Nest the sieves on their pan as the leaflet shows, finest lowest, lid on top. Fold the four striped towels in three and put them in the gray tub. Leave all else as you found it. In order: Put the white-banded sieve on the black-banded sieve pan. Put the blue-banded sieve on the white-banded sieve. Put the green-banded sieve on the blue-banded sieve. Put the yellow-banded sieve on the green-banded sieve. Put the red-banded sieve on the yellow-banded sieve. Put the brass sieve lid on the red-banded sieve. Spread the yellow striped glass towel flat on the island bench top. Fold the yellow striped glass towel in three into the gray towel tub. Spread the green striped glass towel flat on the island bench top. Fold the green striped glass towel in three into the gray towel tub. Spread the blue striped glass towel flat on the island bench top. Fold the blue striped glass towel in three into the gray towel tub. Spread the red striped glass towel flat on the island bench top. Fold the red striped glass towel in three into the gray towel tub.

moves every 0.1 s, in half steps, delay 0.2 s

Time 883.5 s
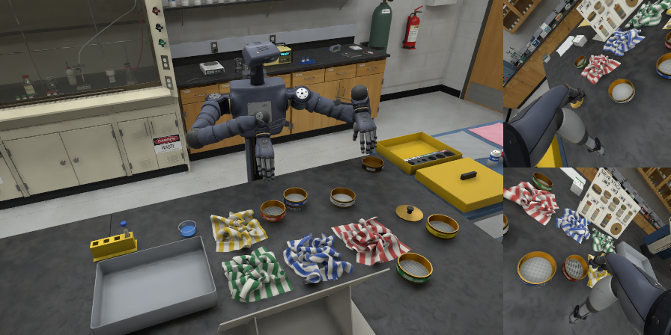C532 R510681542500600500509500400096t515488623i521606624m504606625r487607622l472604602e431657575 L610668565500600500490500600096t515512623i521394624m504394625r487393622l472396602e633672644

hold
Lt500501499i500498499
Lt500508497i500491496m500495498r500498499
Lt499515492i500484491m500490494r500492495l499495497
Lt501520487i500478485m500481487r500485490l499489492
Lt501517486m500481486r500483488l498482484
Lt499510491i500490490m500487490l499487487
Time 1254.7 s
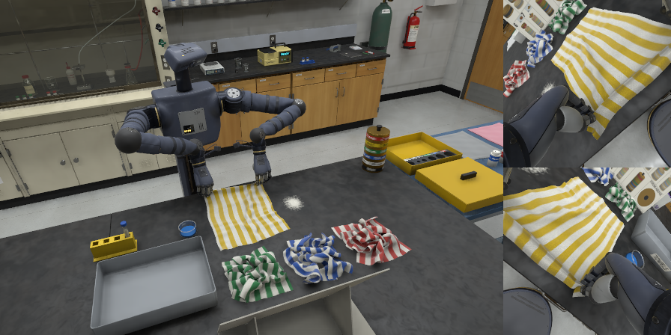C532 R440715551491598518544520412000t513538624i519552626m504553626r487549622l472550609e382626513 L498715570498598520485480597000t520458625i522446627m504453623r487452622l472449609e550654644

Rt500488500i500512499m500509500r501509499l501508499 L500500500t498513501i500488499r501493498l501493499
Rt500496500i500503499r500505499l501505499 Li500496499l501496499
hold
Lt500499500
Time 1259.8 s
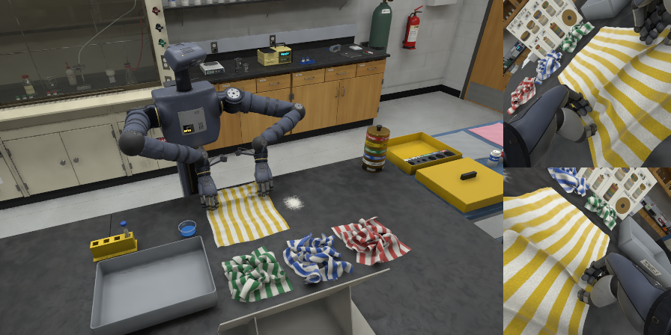C532 R448719533501600500533500406018t515528625i521561626m504561625r487558622l472560609e385629513 L499719554499600499491500600022t515474624i521437625m504437625r487438621l472439609e549658640

Rt500507499i500494499m500495500r500494500l500494500 Lt501494500i500504500m500504500r500504500l501506500
Rt501508499i500494499m500495500r500494500l500494500 Lt501494500i500505500m500504500r500504500l500506500
Rt501507500i500494500m500495500r500495500l500494500 Lt501494500i500505500m500505500r500505500l500506500
Rt501502500m500494500 Lt500494500i500505500m500505500r500505500
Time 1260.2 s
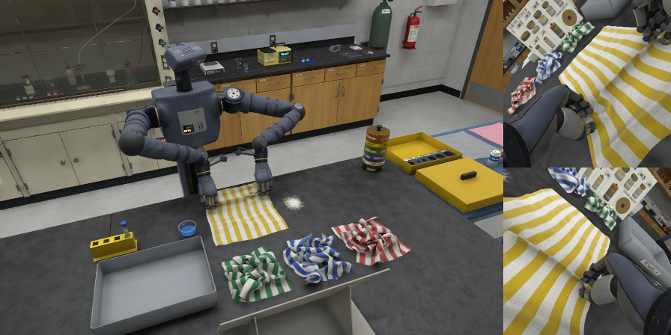C532 R448719533501600500533500406007t514533625i521554625m504556626r487551622l472554609e385629513 L499719554499600499491500600013t515470625i521441625m504442625r487443621l473446610e549658640

Ri500495499m500498499 Lt500493500i500505500m500505500r500505500
Rt501511497m501496498 Lt500493500i500506500m500505500r500505500
Rt501520494i499493497m501495497 Lt500497499i500506499m500505500r500505500
Rt502527491i499490496m501492497 Li500506498m500506499r500503500
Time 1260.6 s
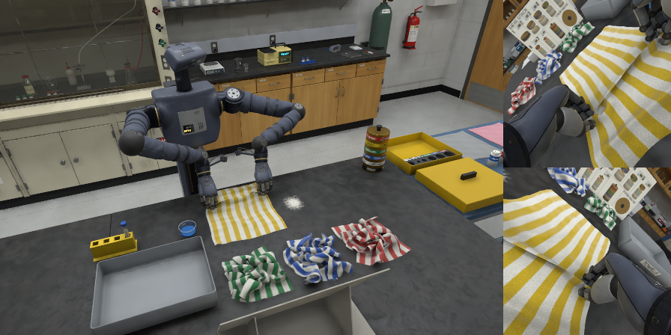C532 R448719532501600500533500406004t515532626i521550625m503554626r487547622l472549609e385629513 L499719553499600499491501600005t515466625i521446626m504447626r487449622l472451610e549658640

Rt503528489i499489495 Lt501489497m500502498
Lt501480494i499507497m500503498
Rt502526490 Lt502472491i499511496m501504497
Rm500492496 Lt502473490i499512495m501505497
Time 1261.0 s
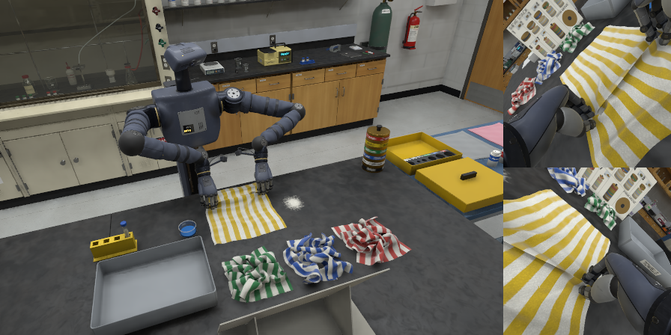C532 R448719532501600500533500406001t516536625i522550625m504554626r487547622l472549609e385629513 L499719553500600499491501600001t515466625i521450625m504450625r487453622l472451610e549658640

hold
Lm500506497
hold
hold
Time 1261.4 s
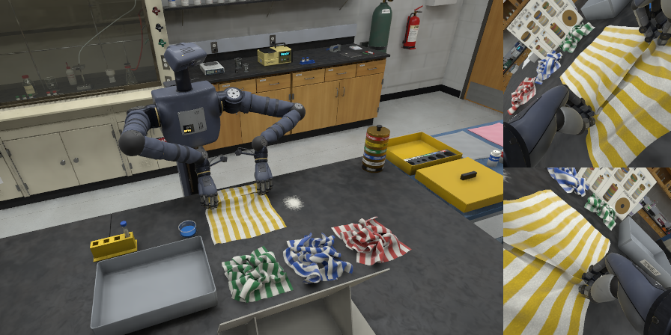C532 R448719533501600500533500406000t517538625i523551626m503553625r487547622l472549609e385629513 L499719554499600499491501600000t515462625i521448626m504448625r487453622l472451610e549658640

hold
R498496498 L502498498
R498482496 L502484496
R500460494 L505460492
R501440492498498502500 L505440490502498498500e505472486
R499430488 L503432488
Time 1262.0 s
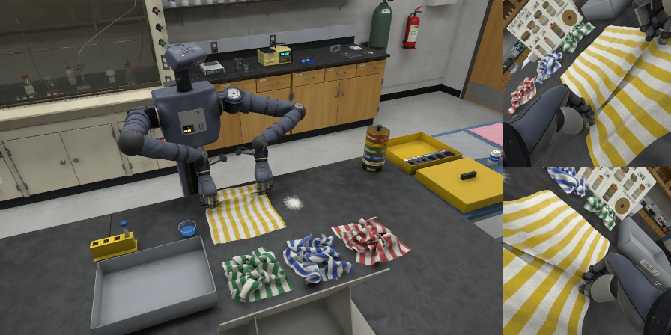C532 R448717532500600500533500406000t517538625i523551626m503552625r487547622l472549609e384628513 L500717553499600500491500600000t516461625i522448626m504449625r487453622l472451610e549658640

R501428482 L503430482
R504430476498500500500 L506430476498500500500
R506432472 L508432473
R506434470498500498500 L506434470498500500500
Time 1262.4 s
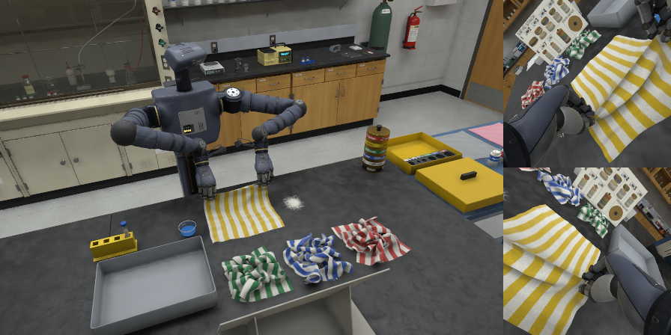C532 R448703529500600499534499406000t517538625i523551626m503552625r487547622l472549609e379617514 L501703550500600500490500599000t516461625i522448626m504449625r487453622l472451610e550652637

R506434468498498498500 L506434470496500500500
R504434468496498500500 L506434470
R506434468e477462514 L506434470498500498500
R506434468498500500500 L506434470496498498500
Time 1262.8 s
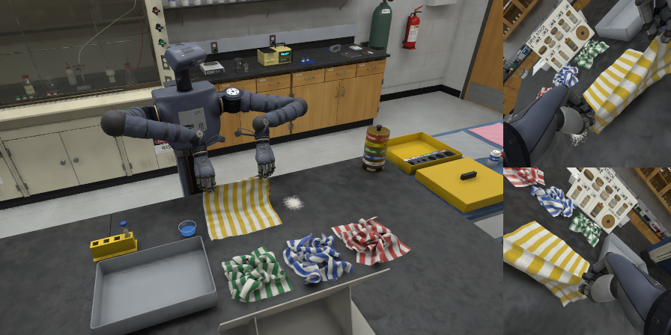C532 R449688523501600498534497406000t517538625i523551626m503552625r487547622l472549609e372609516 L502688544500600498489502599000t516461625i522448626m504449625r487453622l472451610e551648632

R508434469496500498500 L506434472496498500500e500472476
R506434468 L506434470496500500500
R504434468498498498500 L506434470
R506434468496498500500 L506434470498500500500
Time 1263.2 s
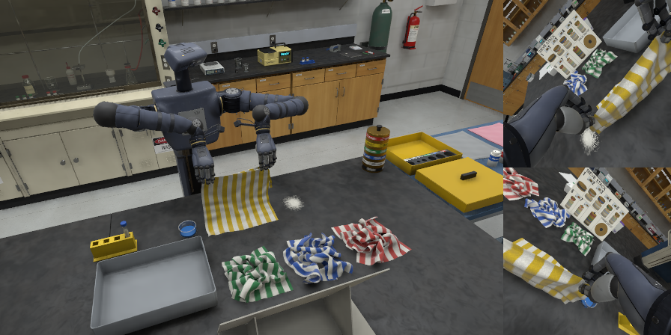C532 R451673516501600495535495406000t517538625i523551626m503552625r487547622l472549609e367602519 L503673537501600496489504599000t516461625i522448626m504449625r487453622l472451610e550643626

R506434468496500500500 L506434470496498500500
R506434468 L506436470
R504434466496498498500 L504436470496500500500
R501438462e487482511 L499438464
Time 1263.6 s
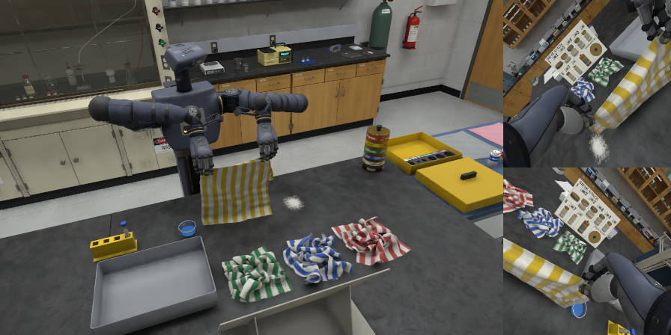C532 R452658508502600493535493407000t517538625i523551626m503552625r487547622l472549609e363597522 L505658530501600494489507599000t516461625i522447626m504449625r487453622l472451610e549638619

R495446456496498498500 L493446459496498498500
R486458447 L483458453496496498500
R476470438496498498500 L474470446496496500500
R471482434 L466482441496498500500
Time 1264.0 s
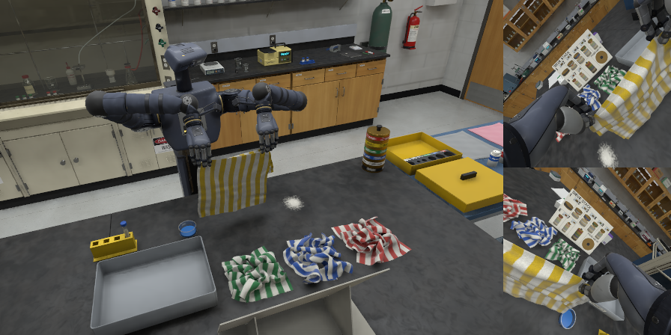C532 R453644500503600491537490407000t517538625i523551626m503552625r487547622l472549609e360594524 L505645523501600491488509599000t516461625i522447626m504449625r487453622l472451610e546632610

R467490433496496498500 L464490441496498498500e470484448
R467492435 L464492443496496500500e468482449
R467492435496498500500 L462490445496496500500
R467492435496498500500 L464494445496496500500
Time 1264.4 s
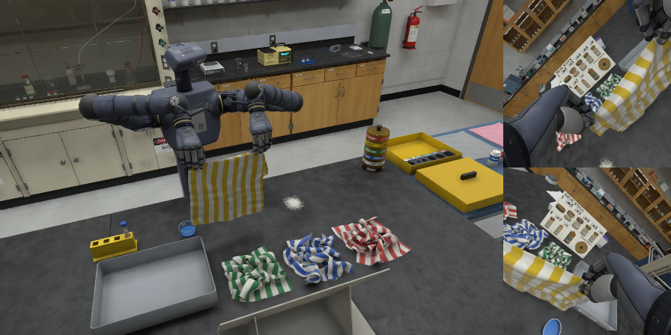C532 R447640486505599488538488409000t517538625i523551626m503552625r487547622l472549609e354597523 L498640510502599489486511598000t516461625i522447626m504449625r487453622l472451610e539628598

R467492435496496498500 L464494443496496500500
R469492436 L462492443494498498500
R467492433498498498500 L462492443494498498500
R467490435496496498500 L464492443496496500500
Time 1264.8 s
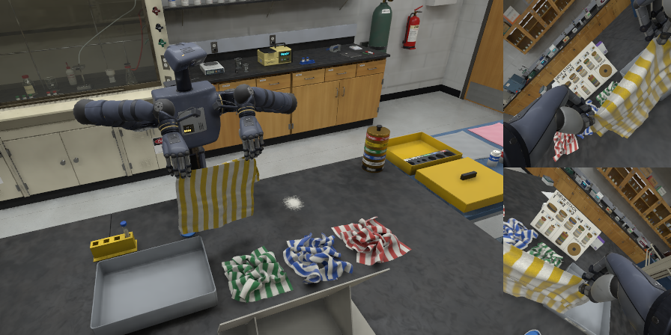C532 R440638473505599487540486409000t517538625i523551626m503552625r487547622l472549609e348601522 L491639499502599487483513598000t516461625i522447626m504449625r487453622l472451610e531626586

R467490435 L464492445496496500500
R467490435496498500500 L462492445496498500500
R469492436496498500500 L464492443496498500500e446480466
R469492438496496498500 L466492445496496500500e444482468
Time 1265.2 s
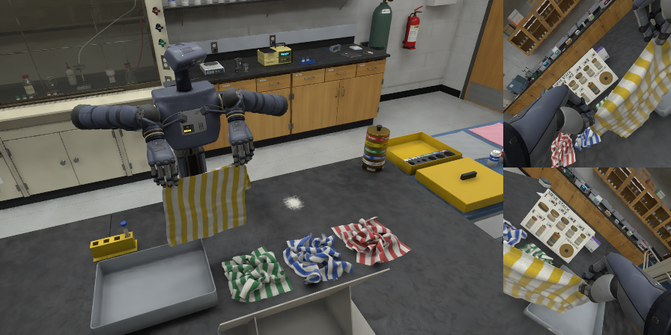C532 R432636456507599485542483411000t517538625i523551626m503552625r487547622l472549609e346605521 L481637485504599484481516597000t516460625i522447626m504449625r487453622l472451610e520623576

R472492444 L467492451
R477494458 L475494464496498498500
R488496475498500500500 L486496477
R495496490496500500500 L495498492
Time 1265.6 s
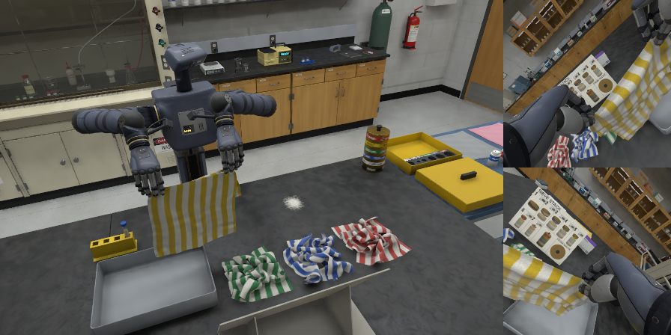C532 R425634443508598483544481412000t517538625i523551626m503552625r487547622l472549609e347608519 L473635472504598483479518596000t516460625i522447626m504449625r487453622l472451610e507620569

R500498498 L500498500
hold
hold
B500500499
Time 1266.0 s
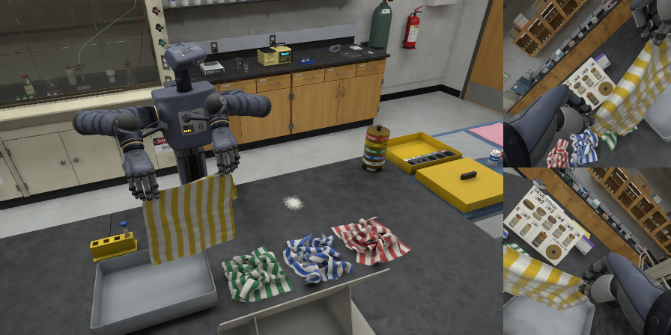C532 R423634439509598482544480413000t517538625i523551626m503552625r487547622l472549609e347609519 L471635469505598482479519596000t516460625i522447626m504449625r487453622l472451610e503620567

B500500490
B500500473
R494498502 L496500500 B500500455
L490500499500500500500 B500500444
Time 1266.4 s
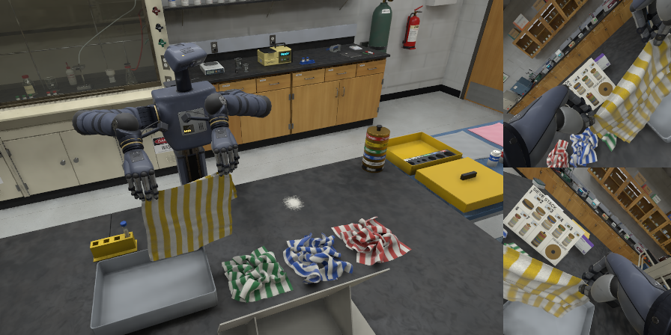C532 R422634439508598482543480412000t517538625i523551626m503552625r487547622l472549609e346609519 L470635469505598481480519596000t516460625i522447626m504449625r487453622l472451610e503620566

R488500499 B500500441
L496498500 B500500446
B500500458
R510498503 B500500475
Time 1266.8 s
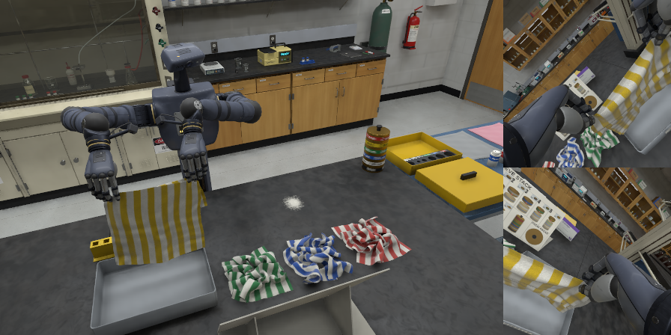C532 R395634439506598481531480407000t517538625i523551626m503552625r487547622l472549609e329609531 L447635462502598481493519598000t516460625i522447626m504449625r487453622l472451610e491620552

R510498501 L510500503
R510500499 L510500501
R506500498
hold
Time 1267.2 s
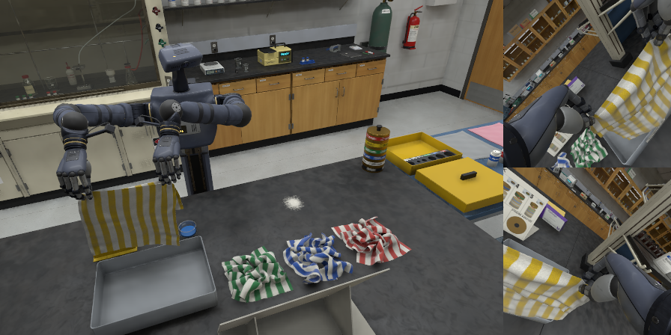C532 R373634442504598480521480404000t517538625i523551626m503552625r487547622l472549609e320609539 L428635459500598481503519598000t516460625i522447626m504449625r487453622l472451610e484620546

hold
hold
hold
hold
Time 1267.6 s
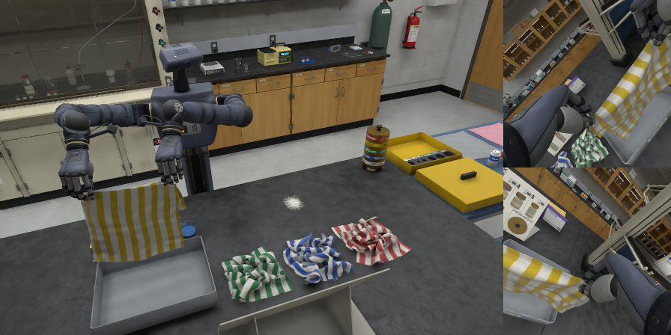C532 R375634442504598480521480404000t517538625i523551626m503552625r487547622l472549609e321609538 L429635459500598481503519598000t516460625i522447626m504449625r487453622l472451610e484620546

hold
hold
hold
hold
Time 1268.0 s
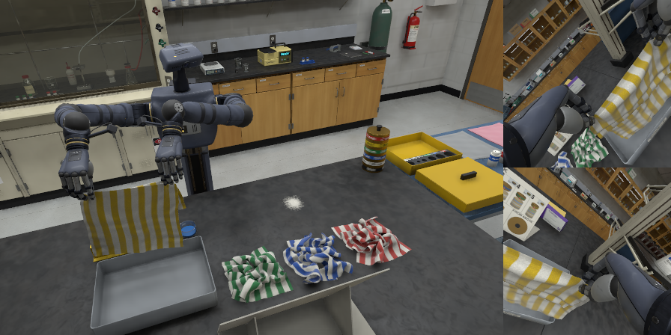C532 R375634442504598480521480404000t517538625i523551626m503552625r487547622l472549609e321609538 L429635459500598481503519598000t516460625i522447626m504449625r487453622l472451610e484620546

hold
hold
hold
hold
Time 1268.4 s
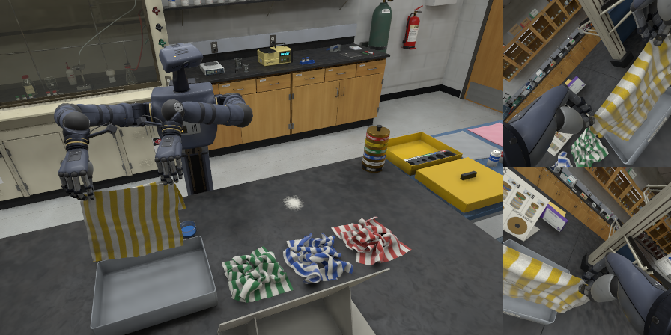C532 R375634442504598480521480404000t517538625i523551626m503552625r487547622l472549609e321609538 L429635459500598481503519598000t516460625i522447626m504449625r487453622l472451610e484620546

hold
hold
hold
hold
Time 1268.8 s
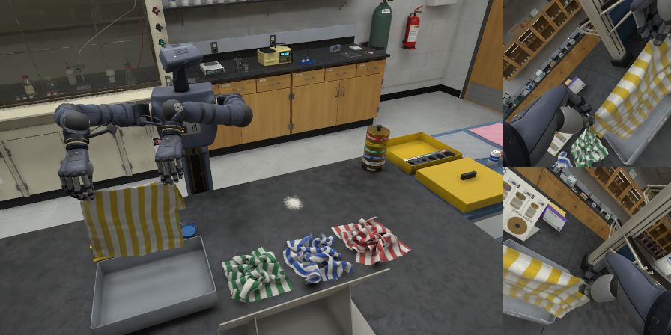C532 R375634442504598480521480404000t517538625i523551626m503552625r487547622l472549609e321609538 L429635459500598481503519598000t516460625i522447626m504449625r487453622l472451610e484620546

hold
hold
hold
hold
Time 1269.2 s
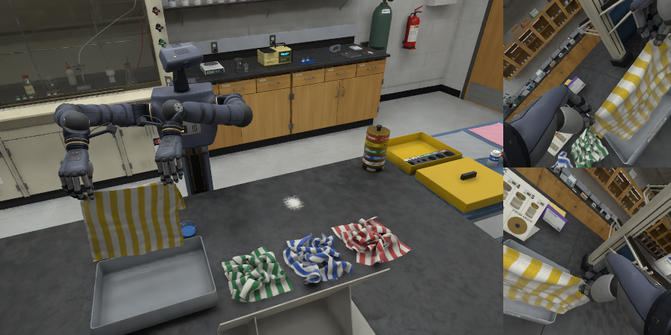C532 R375634442504598480521480404000t517538625i523551626m503552625r487547622l472549609e321609538 L429635459500598481503519598000t516460625i522447626m504449625r487453622l472451610e484620546

hold
hold
hold
hold
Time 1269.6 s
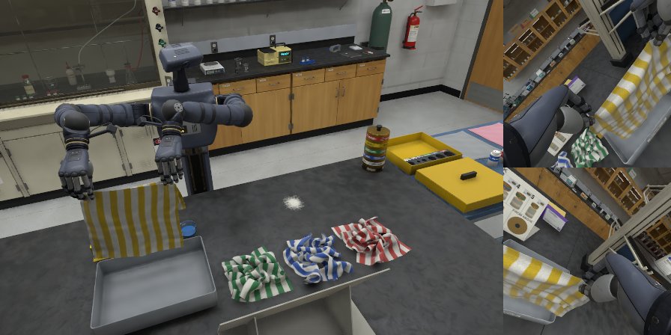C532 R375634442504598480521480404000t517538625i523551626m503552625r487547622l472549609e321609538 L429635459500598481503519598000t516460625i522447626m504449625r487453622l472451610e484620546

hold
hold
hold
hold
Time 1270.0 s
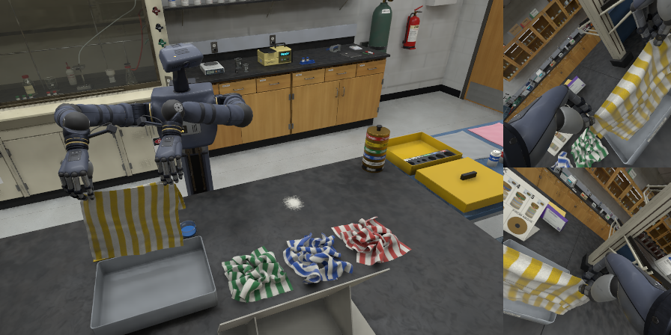C532 R375634442504598480521480404000t517538625i523551626m503552625r487547622l472549609e321609538 L429635459500598481503519598000t516460625i522447626m504449625r487453622l472451610e484620546

hold
hold
hold
hold
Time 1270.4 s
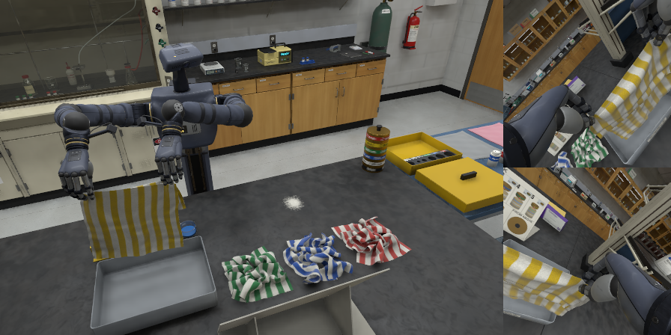C532 R375634442504598480521480404000t517538625i523551626m503552625r487547622l472549609e321609538 L429635459500598481503519598000t516460625i522447626m504449625r487453622l472451610e484620546

hold
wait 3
R502506502 L502502502
R506516502 L506506502
R510528503 L510510505
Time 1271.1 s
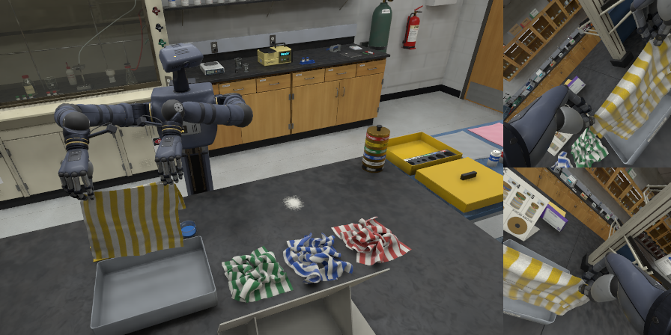C532 R375634442504598480521480404000t517538625i523551626m503552625r487547622l472549609e321609538 L429635459500598481503519598000t516460625i522447626m504449625r487453622l472451610e484620546

R512538503 L514516507
R510544503 L512526505
R508546503 L508534503
R502548500 L504538502
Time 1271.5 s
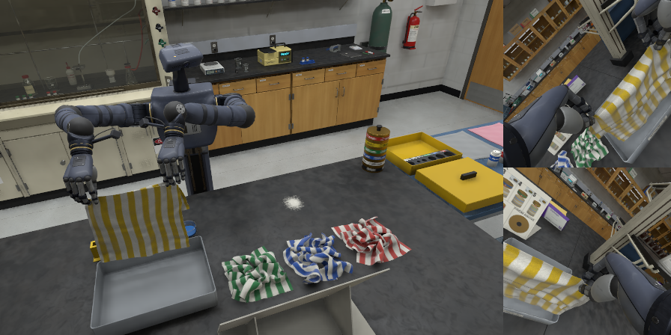C532 R376640442504598480521480404000t517538625i523551626m503552625r487547622l472549609e320611538 L431637460500598481503519598000t516460625i522447626m504449625r487453622l472451610e487621546

R500544500 L502540502
R500534502 L502532502
R500518502 L500520502500500502500
R500508502 L500508502
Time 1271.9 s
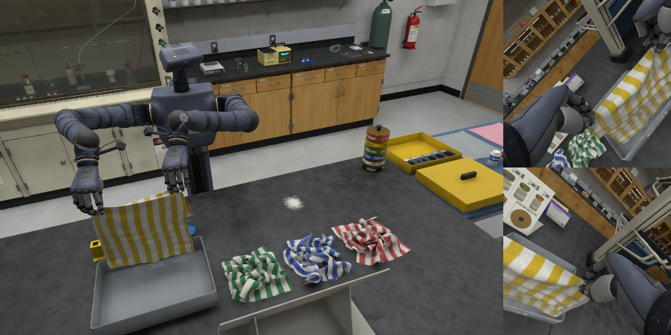C532 R377650442504598480521480404000t517538625i523551626m503552625r487547622l472549609e319614537 L432645460500598481503519598000t516460625i522447626m504449625r487453622l472451610e490626546

hold
R500500500
hold
hold
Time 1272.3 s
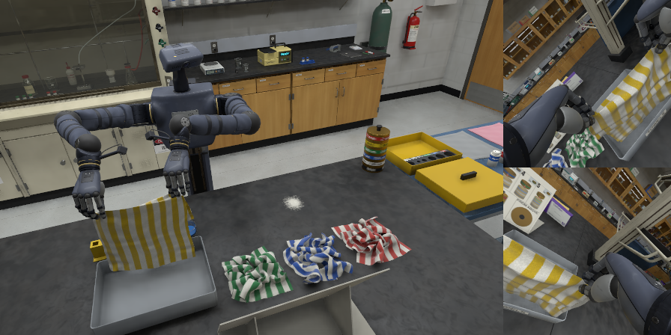C532 R377653443504598480521480404000t517538625i523551626m503552625r487547622l472549609e318615537 L432648461499598480503520598000t516460625i522447626m504449625r487453622l472451610e491628546

hold
hold
hold
hold
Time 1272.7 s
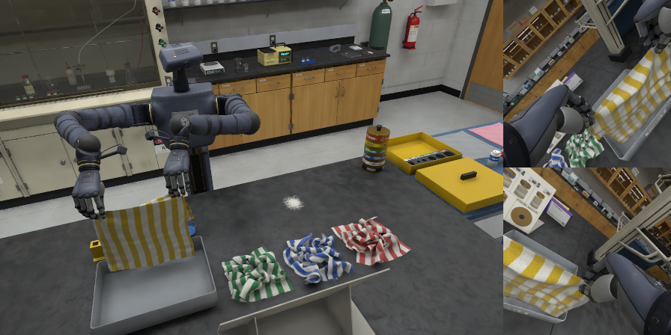C532 R377653442504598480521480404000t517538625i523551626m503552625r487547622l472549609e318615537 L432648460499598481503519598000t516460625i522447626m504449625r487453622l472451610e491628546

hold
hold
hold
hold
